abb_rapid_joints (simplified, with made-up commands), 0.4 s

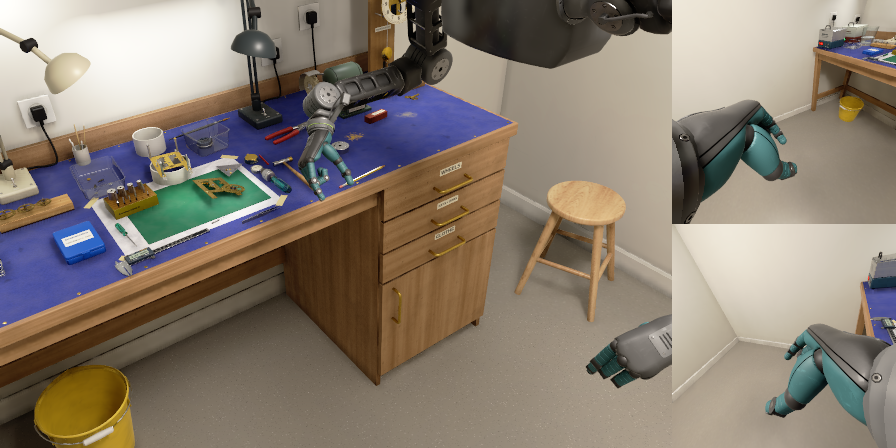R joints -26 14 3 119 59 -58 -1, 360 -144 152, -11 70 -71, 99 15 0, 49, tips 15 3 125, 15 90 126, 6 44 74, -10 40 66. L joints -30 105 -37 92 32 36 78, 329 523 155, -7 -44 -89, -99 16 0, 20, tips 15 -22 125, 15 -71 125, 6 -43 74, -10 -40 66. Torso joints 695. Base. Camera 1004 811 857, -46 -68 -57, -82 58 -3
T_ROB_R: MoveAbsJ [-26.3,13.5,2.7,119.4,58.9,-58.2,-1.1], v10, fine, tool0;
T_ROB_R: g_MoveTo 48.9;
T_ROB_R: Set_thumb [14.6,3.0,124.7];
T_ROB_R: Set_index [14.7,90.1,125.7];
T_ROB_R: Set_middle [6.0,43.6,74.5];
T_ROB_R: Set_ring [-10.1,40.1,66.2];
T_ROB_L: MoveAbsJ [-29.7,105.3,-36.6,92.1,31.7,35.9,77.5], v10, fine, tool0;
T_ROB_L: g_MoveTo 20.1;
T_ROB_L: Set_thumb [14.6,-22.1,124.7];
T_ROB_L: Set_index [15.0,-71.0,125.3];
T_ROB_L: Set_middle [6.2,-43.4,74.1];
T_ROB_L: Set_ring [-10.0,-40.4,66.2];
Set_torso [694.5];
Set_base [0.0,0.0,0.0];

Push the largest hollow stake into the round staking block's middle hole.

T_ROB_R: g_MoveTo 48.8;
T_ROB_R: Set_thumb [14.4,3.2,124.9];
T_ROB_R: Set_index [14.7,90.3,125.7];
T_ROB_R: Set_middle [6.0,43.6,74.6];
T_ROB_R: Set_ring [-10.1,40.1,65.6];
T_ROB_L: MoveAbsJ [-29.7,105.3,-36.5,92.1,31.7,35.9,77.6], v100, fine, tool0;
T_ROB_L: g_MoveTo 19.9;
T_ROB_L: Set_thumb [14.5,-22.5,124.5];
T_ROB_L: Set_index [14.8,-71.2,125.3];
T_ROB_L: Set_middle [6.1,-43.4,74.2];
T_ROB_L: Set_ring [-10.0,-40.4,66.3];
Set_base [6.4,-0.1,-3.1];
